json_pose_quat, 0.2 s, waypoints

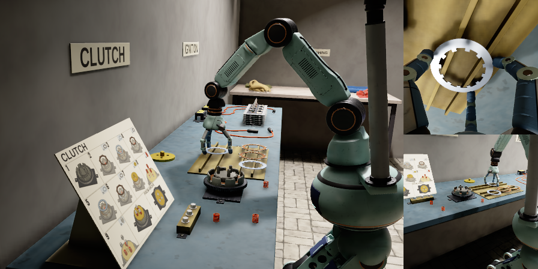R 453 -177 23, 1 0 -100, 100 -9 1, 99, tips 0 -74 146, 43 25 147, -42 25 147. Base. Camera 290 1419 476, 13 -96 -24, -99 -14 3
{"arm": {"position": [0.453, -0.177, 0.023], "rotation": [0.005, 0.738, 0.674, 0.005], "gripper": 0.099, "thumb": [0.000, -0.074, 0.146], "index": [0.043, 0.025, 0.147], "middle": [-0.042, 0.025, 0.147]}, "base": [0.000, 0.000, 0.000]}

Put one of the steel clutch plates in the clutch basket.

{"arm": {"position": [0.453, -0.177, 0.026], "gripper": 0.084, "thumb": [0.000, -0.070, 0.148], "index": [0.040, 0.021, 0.146], "middle": [-0.039, 0.022, 0.147]}}
